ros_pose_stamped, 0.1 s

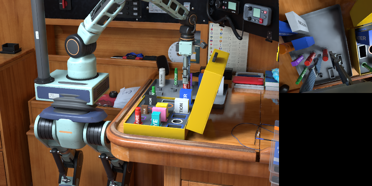R 211 -448 100, 0 0 -100, -100 0 0, 33. Base. Camera -1704 -760 720, 91 26 -34, 27 -96 -1
pose: {position: {x: 0.2105, y: -0.4481, z: 0.0996}, orientation: {x: 0.709, y: -0.706, z: -0.002, w: 0.001}}
gripper: {position: 0.0326}
base: {forward: 0.0000, left: 0.0000, turn_left: 0.000}

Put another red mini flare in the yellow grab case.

gripper: {position: 0.0166}
